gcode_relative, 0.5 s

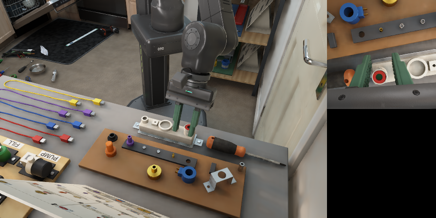R 667 -177 69, 27 -27 -93, -71 -70 0, 32. Camera 1055 -367 527, -70 24 -67, 33 94 0

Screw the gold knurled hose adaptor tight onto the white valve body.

G91 G1 X26.4 Y-41.7 Z1.9 A6.6 B6.4 C-17.7 S46.0
